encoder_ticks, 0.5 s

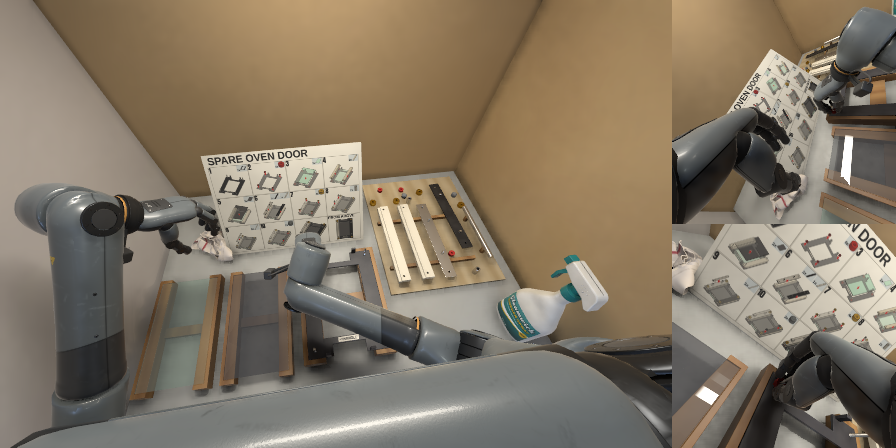R joints 10 13 -58 99 -18 -76 65, 461 25 24, 1 0 -100, 100 0 1, 10, tips 16 32 124, 25 59 125, 6 58 125, -13 41 60. L joints -1 21 5 135 47 -98 -22, 449 241 207, 0 -1 -100, -70 71 -1, 45, tips 17 -16 124, 26 -78 124, 6 -78 124, -15 -78 121. Torso joints 761. Base. Camera 122 -10 674, 57 -8 -82, -14 -99 0
2162,2193,1393,3177,1840,1184,2782,10,16,32,124,25,59,125,6,58,125,-13,41,60,2037,2292,2108,3584,2587,931,1798,45,17,-16,124,26,-78,124,6,-78,124,-15,-78,121,761,0,0,2048

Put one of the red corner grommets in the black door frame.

2162,2193,1393,3177,1840,1185,2782,14,17,29,124,25,62,125,6,60,125,-13,41,60,2037,2292,2108,3584,2587,931,1798,45,17,-16,124,26,-78,124,6,-77,124,-15,-78,121,760,0,0,2048
